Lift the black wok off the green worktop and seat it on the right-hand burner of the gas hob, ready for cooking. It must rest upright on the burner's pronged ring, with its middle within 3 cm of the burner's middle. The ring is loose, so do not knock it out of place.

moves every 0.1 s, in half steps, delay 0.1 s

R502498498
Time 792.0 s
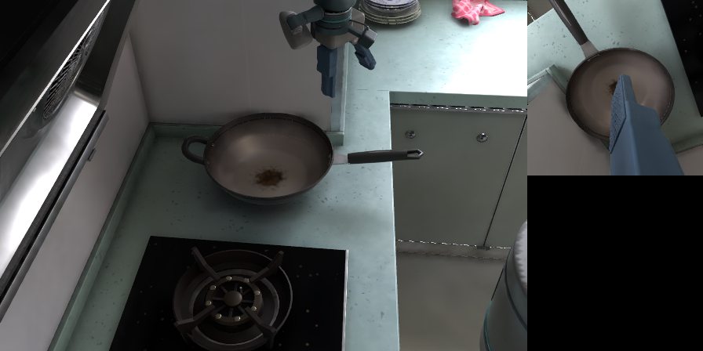C543 R526666483499600501420500440090e584554424

R504502496502494502500
R504510492504484504493
R506518488508476506500
R507526486510470506493
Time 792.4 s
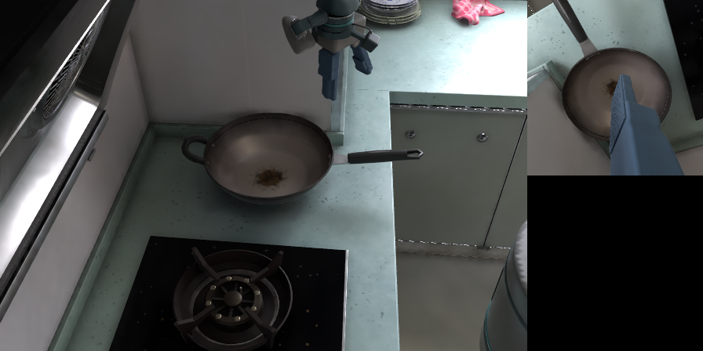C543 R526668482497600502425500434083e585553424

R509528484510466506500
R509528484510466506493
R507528484512466506500
R507528484512466506494
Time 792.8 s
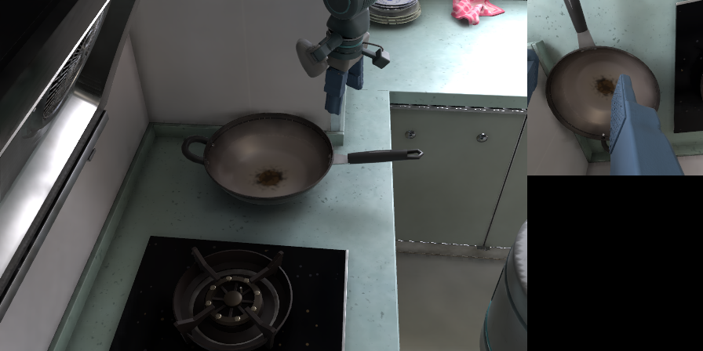C543 R528675479491599509444502417069e586551422

R507528484512466504500
R507528486512466504493
R507528486514466505500
R509528486514466505493
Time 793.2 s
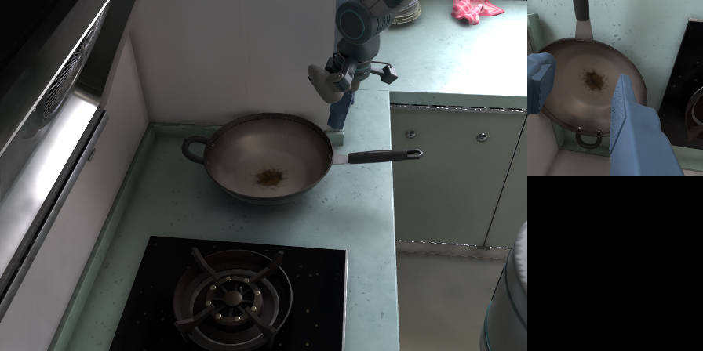C543 R529682476485598515467509406056e586551420

R507530486514466503500
R507530486514468503493
R505530486514468503500
R504530488514466501500
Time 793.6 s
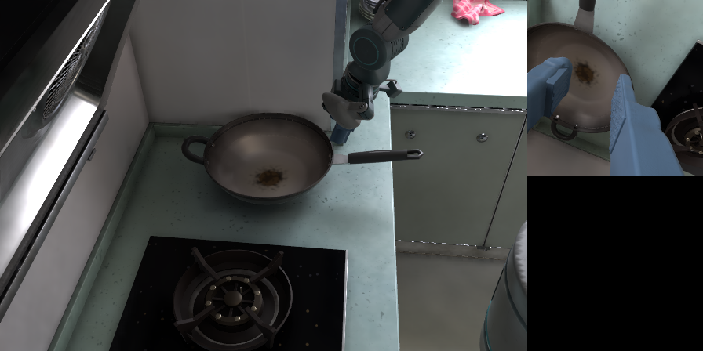C543 R530689473478595521492520402042e585551421

R504532488516466501500
R504532490516468501500
R502530490516468501500
R500532490516468499500
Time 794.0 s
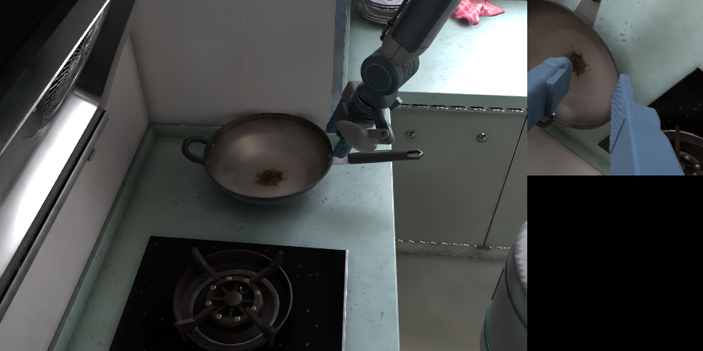C543 R530696471472593526516531406042e583553423

R500532490518468499500
R500532492518468499500
R498532496518468499500
R498532496518470499500
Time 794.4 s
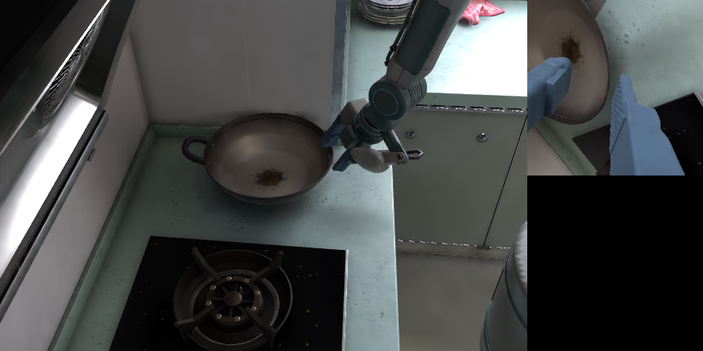C543 R530704470466589531539543418042e578558426

R494532500520470499500
R492530504522470499500
R492528504520474499500
R492522506516480501500
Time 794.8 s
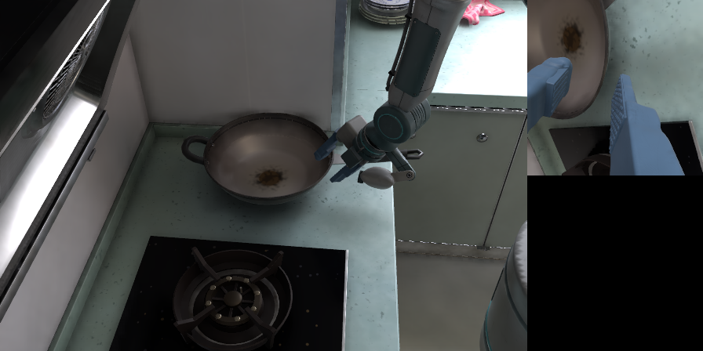C543 R528711470460585536557553437042e572564430

R496512504510486500500
R500502502
hold
hold
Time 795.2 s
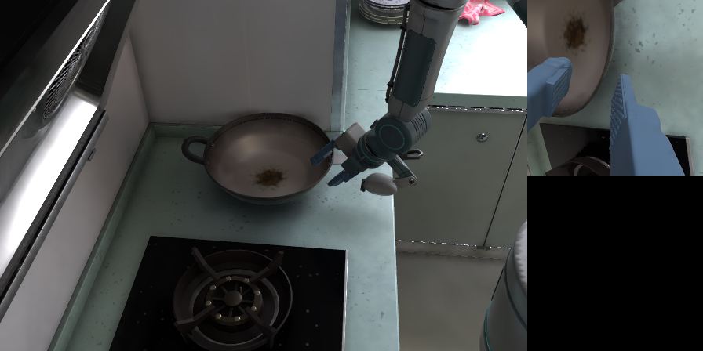C543 R527714471457582537562557445042e570568433

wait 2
R502498498502500500500
R502496498
R502496498500500500500
hold
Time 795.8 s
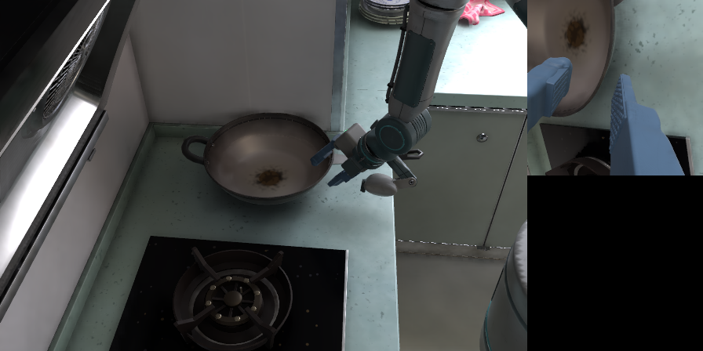C543 R527714471457582538562557446042e570568433

hold
R496514510
R487534520
R477552531
R471562535
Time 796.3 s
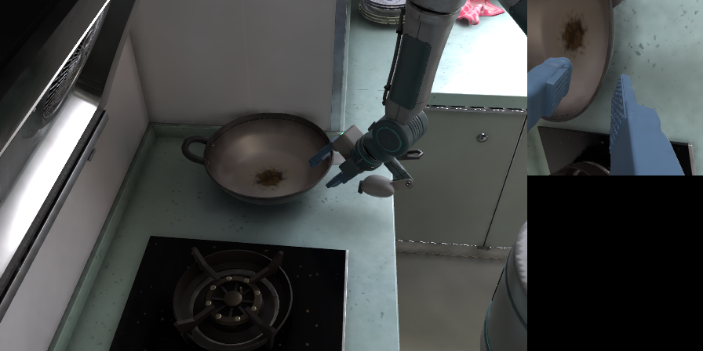C543 R525718473457582538561557445042e568572436

R471556533
R475544527
R481530517
R488520512500500500460
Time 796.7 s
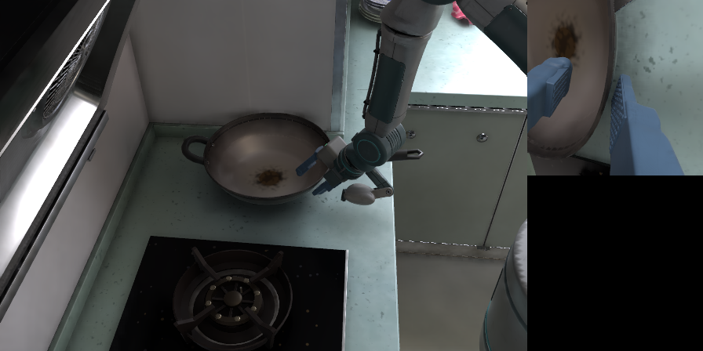C543 R519730481458582538562557445042e562585442

R494506506500500500460
R498498504500500502460
R500496500500500502470
hold
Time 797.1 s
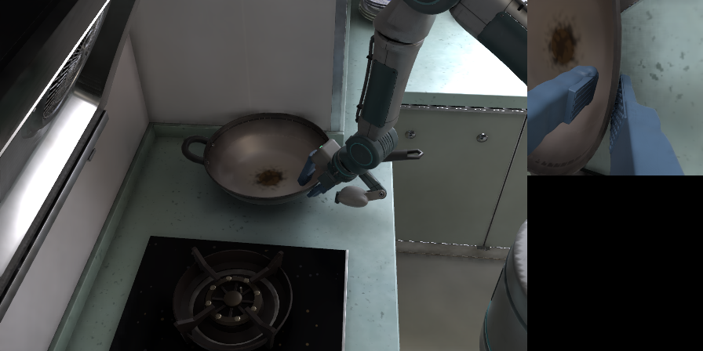C543 R517733483457582538561557445006e560588443

R502496498
R502496498502500500500
hold
hold
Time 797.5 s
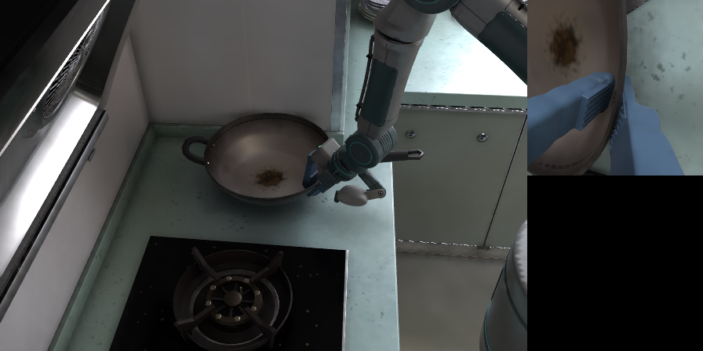C543 R516733483458583537561556445003e560587443

R502494500512498510500
R500486502521500523500
R498474502525500527500
R496460500525500527500
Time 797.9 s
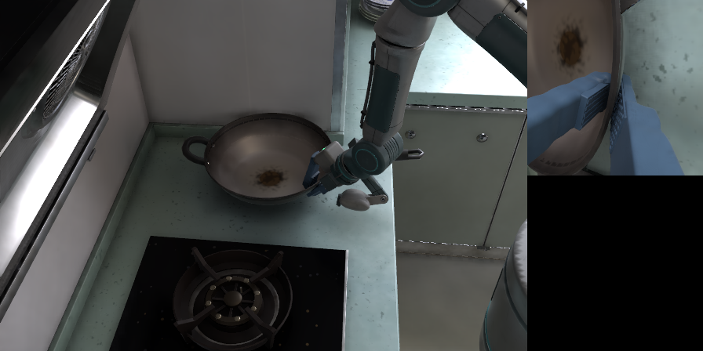C543 R516732483451576543557565449004e560590444

R494442494519500521500
R488426490513500517500
R487416483512498512500
R485424475
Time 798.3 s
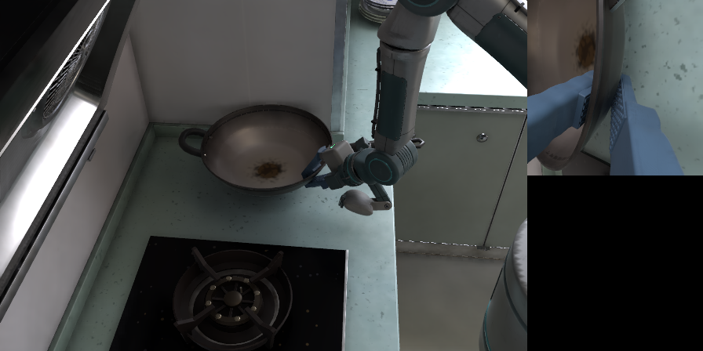C543 R515722482443564551548577457007e560587442

R485442477
R487460481
R494478490
hold
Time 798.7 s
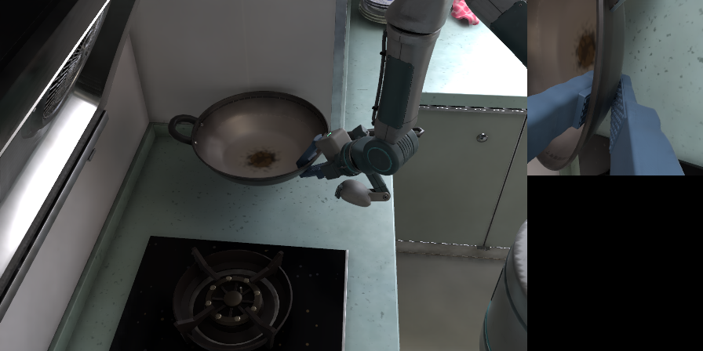C543 R512711477442563551547577458007e561577434

hold
hold
R502490500
hold
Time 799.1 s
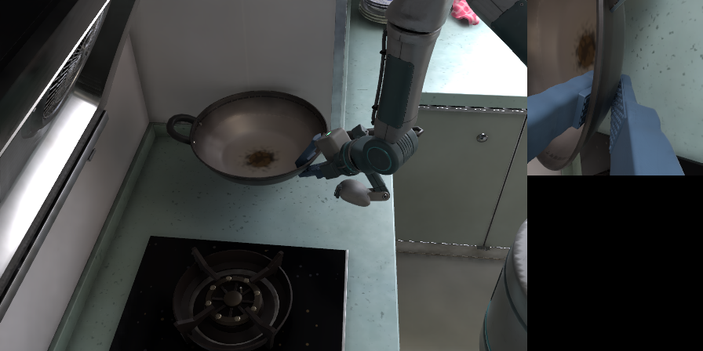C543 R512711476442563551547577458007e562576434

R502490500
R502490502
hold
R502490500
hold
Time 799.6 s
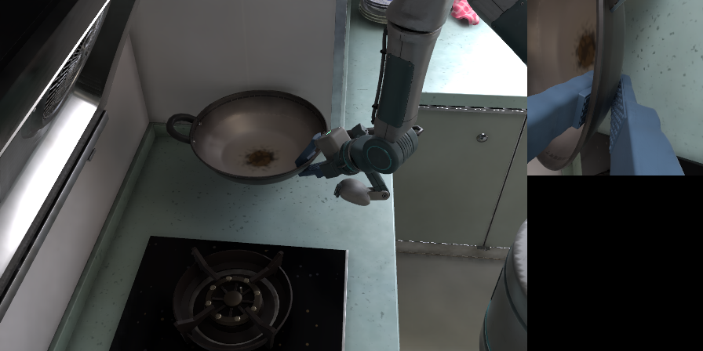C543 R512710477442563551547577458007e562576434

hold
R499482478
R496474452504496504500
R493464424504492502500
R491460408502490500500
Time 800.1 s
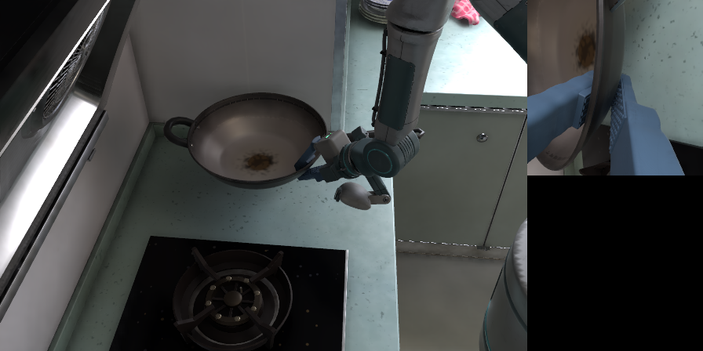C543 R511708469442564550549577458007e561574430

R490462398502490502500
R488466395502488502500
R488474393502488504500
R488480393502488504500
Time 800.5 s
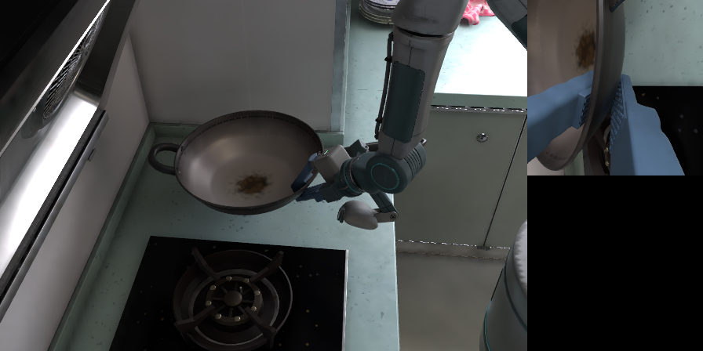C543 R508702447441568544554574460007e560565414

R488486393504486506500
R488490391504486506500
R486492391504486506500
R486494391504486506500
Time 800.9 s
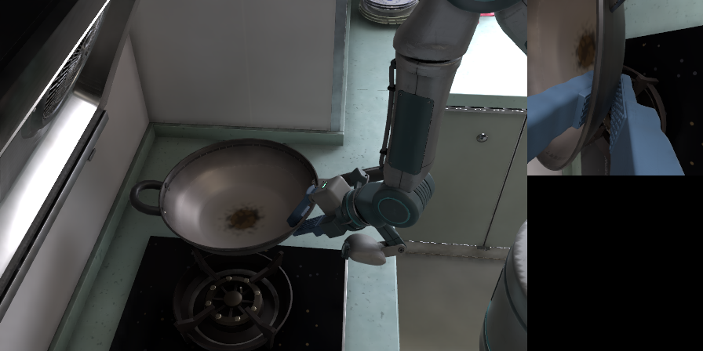C543 R505701423438568539558573464007e557563398

R488500393504486506500
R490512402504488506500
R493532430504490506500
R495544462
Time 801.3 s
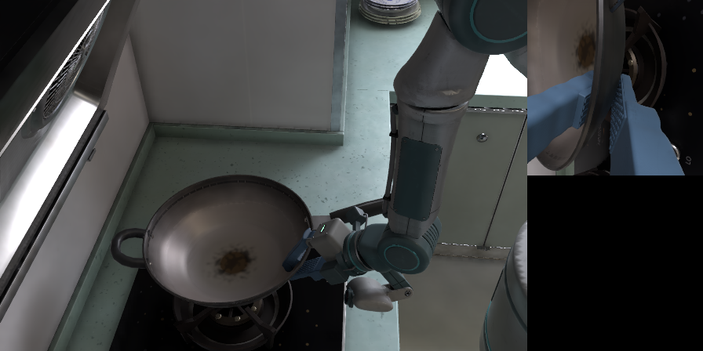C543 R502704401435568534561573469007e554564381

R501540486502498506500
R504524496
R504514498
R504510500
